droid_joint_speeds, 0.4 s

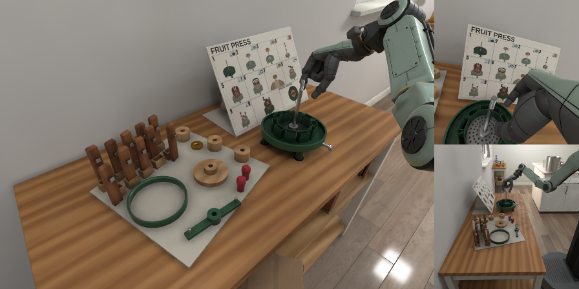R joints 54 31 82 33 -86 -19, 571 -422 192, 14 30 -94, 93 -38 2, 22, tips 19 27 149, 20 85 150, 8 52 89, -13 48 80. Torso joints 696. Base. Camera 231 245 518, 60 -51 -61, -66 -75 -1

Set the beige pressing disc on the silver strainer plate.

[-0.28, -0.14, 0.53, -0.13, -0.22, 0.34, 0.71, -0.001, -0.018, 0.000, -0.002, 0.018, 0.000, 0.000, 0.000, 0.000, 0.000, 0.000, 0.000, 0.000, 0.000, 0.000, 0.000]
